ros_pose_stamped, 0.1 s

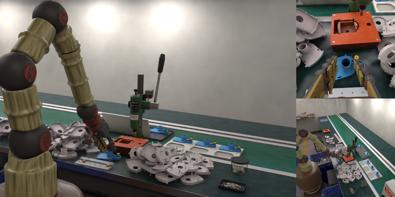R 542 34 61, 64 4 -77, 5 -100 0, 44. Base. Camera -725 -763 596, 89 42 -20, 43 -90 3
pose: {position: {x: 0.5420, y: 0.0336, z: 0.0611}, orientation: {x: -0.941, y: -0.024, z: -0.339, w: 0.011}}
gripper: {position: 0.0444}
base: {forward: 0.0000, left: 0.0000, turn_left: 0.000}

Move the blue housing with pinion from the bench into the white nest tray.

pose: {position: {x: 0.5533, y: 0.0335, z: 0.0473}, orientation: {x: -0.941, y: -0.024, z: -0.338, w: 0.010}}
